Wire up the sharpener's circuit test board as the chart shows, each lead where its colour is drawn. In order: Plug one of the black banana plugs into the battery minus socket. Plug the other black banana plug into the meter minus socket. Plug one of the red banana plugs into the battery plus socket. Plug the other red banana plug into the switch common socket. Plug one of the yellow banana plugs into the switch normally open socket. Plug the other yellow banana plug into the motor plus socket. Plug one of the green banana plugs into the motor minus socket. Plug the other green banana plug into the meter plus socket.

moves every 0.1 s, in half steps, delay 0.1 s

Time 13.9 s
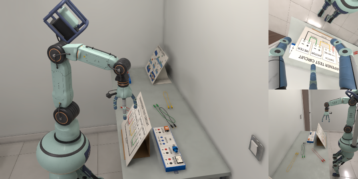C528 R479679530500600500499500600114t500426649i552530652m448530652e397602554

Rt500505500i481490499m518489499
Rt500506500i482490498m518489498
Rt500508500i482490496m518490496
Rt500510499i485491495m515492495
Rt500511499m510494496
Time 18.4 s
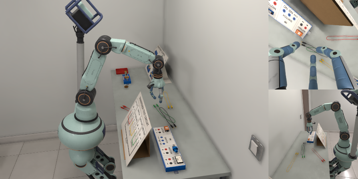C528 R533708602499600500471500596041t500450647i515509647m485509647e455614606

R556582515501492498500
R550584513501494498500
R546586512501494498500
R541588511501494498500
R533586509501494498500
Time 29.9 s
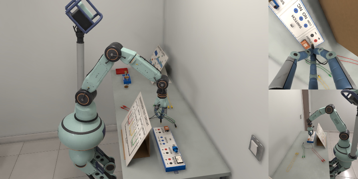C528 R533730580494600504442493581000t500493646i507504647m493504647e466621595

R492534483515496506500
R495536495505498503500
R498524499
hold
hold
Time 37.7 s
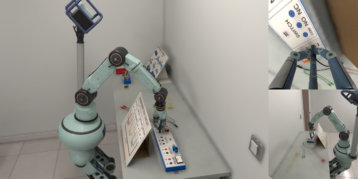C528 R532746575498600502438497579000t500493646i508504647m493504647e470625593

Rt500497500i503501500m497501500
hold
Rt500497500i503502500m498502500
Rt500496500i502502500m498502500
Rt500496500i502502500m498502500
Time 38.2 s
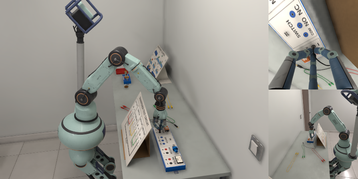C528 R532746575498600502438497579007t500490646i511506647m490506647e470625593

Rt500496500i502502500m497501500
Rt500496500i502502500m497501500
Rt500496500i503502500m497501500
Rt500496500
Rt500496500m498501500
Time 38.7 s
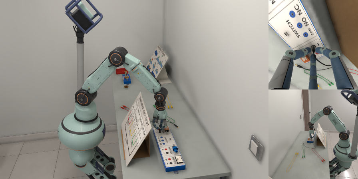C528 R532746575498600502438497579016t500483646i514508647m486508647e470625593

Rt500496500
Rt500495500
R500496500t500495501
R500472500t500494501
R503444505500502500500t500494501
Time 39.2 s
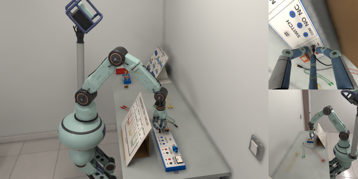C528 R532745575498600502438497579022t500477646i515509647m485508647e470625593

R515434523500510500500t500494501
R532442544500516500500t500494501
R550472563499520502500t500494500
R559502574498522501500t500495500
R563524576498520499500t500495500
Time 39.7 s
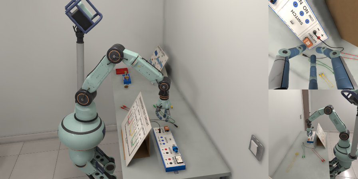C528 R542733587498600501451498587029t500467648i515509647m485508647e470624599

R561534576501520498500t500494500
R555542573501518498500t500494500
R552548568501518498500t500494500
R545550557501518498500t500494500
R532548542501514498500t500494500
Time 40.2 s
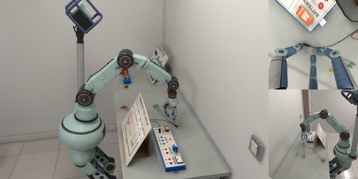C528 R556744606499600501467499594035t500458648i515509647m485508647e482636606

R517546523501508498500t500494500
R507540506501504498500t500494499
R502524501t500495499
hold
hold
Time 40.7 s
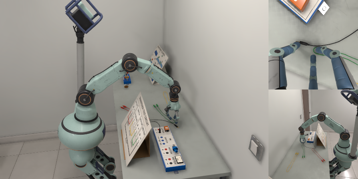C528 R559753609500600501471499596040t500450647i515509647m485508647e486641608

hold
hold
R501502498500498500500
R501508496500492500500
R501510496500488500500
R501510496500488500500
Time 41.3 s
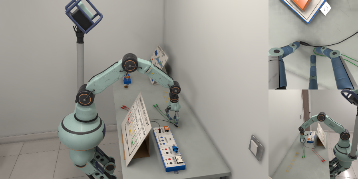C528 R559754609500600501466499594040t500450647i515509647m485508647e487642607

R501510496498488499500
R503510497498488499500
R503512497500488500500
R501512496500486500500
R501510496500486500500
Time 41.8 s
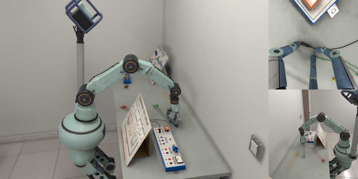C528 R559757608500600500456500590040t500450647i515509647m485508647e488644607

R501510496500488500500
R503510497
R502510499500498500500
R500510500
R498510499
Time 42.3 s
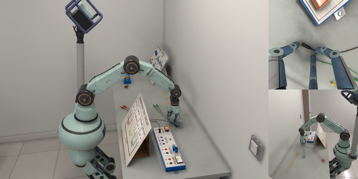C528 R560760607500600500450500587040t500450647i515509647m485508647e489646607

R498508499
R500506500
R500506500
R499506502
R499506502
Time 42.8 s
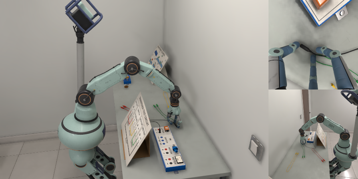C528 R559762607500600500450500587041t500449647i515509647m485508647e489647607

R500506500
R500500500
Rt500502501
hold
hold
Rt500502500
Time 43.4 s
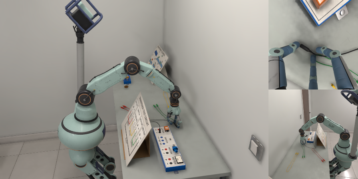C528 R559762607500600500450500587040t500450647i515509647m485508647e489646607

Rt500502499
hold
R500502500t500501499
R500502500t500499499
Rt500498500
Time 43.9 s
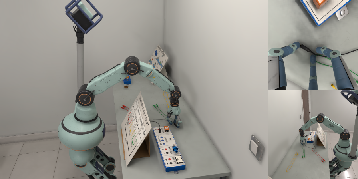C528 R559762607500600500450500587040t500451646i515509647m485508647e489647607

R500502500t500497500
Rt500497501
Rt500499501
Rt500500502
Rt500499501i498498500m503499500
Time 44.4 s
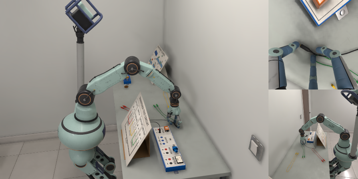C528 R559762607500600500450500587041t500449647i515509647m485508647e490647607

Rt500501500
Ri497498500
Rt500501499i497499500m502498500
Rt500501499i497499500m502498500
Ri497499500m502498500
Ri497498500m503499500
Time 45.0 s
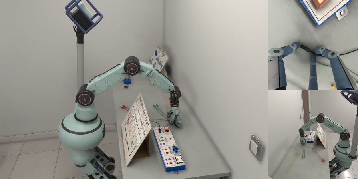C528 R559762607500600500450500587034t500450646i511506647m489506647e490647607

Rt500499501m503499500
Ri497498499m503498499
Rt500499502
hold
Rt500500501
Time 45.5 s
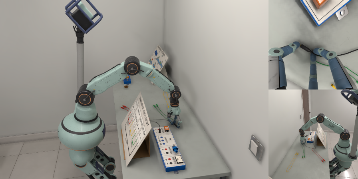C528 R559762607500600500450500587030t500449647i508504647m492504646e489647607

Rt500501500m501500500
Rt500501499
R499496502493500496500t500499498
R497484503482500491500t500498498
R497476505474500487500t500499499i499500500
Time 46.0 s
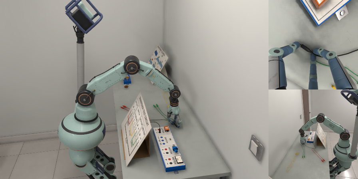C528 R559760607503600493450508586030t500449646i508504647m493504647e488644609

R496474507469500484500
R496476507468500481500t500501501
R496478507470500482500
R496480509470500482500
R496482509471500484500
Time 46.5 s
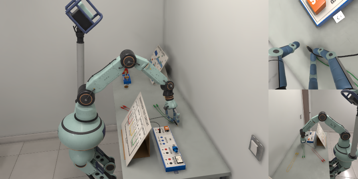C528 R558754609520592466454539580029t500449646i507504647m493504647e482638618

R496484509473500485500
R498486508477500486500
R498488506480500489500
R498490506484500492500
R497494503487500494500
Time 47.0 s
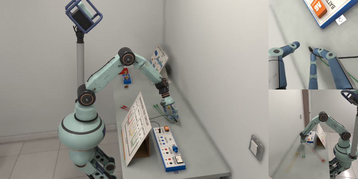C528 R558750610530581449459559570029t500449647i507504647m493504647e480637624

R498496501491502496500
hold
R500500500498500499500
hold
hold
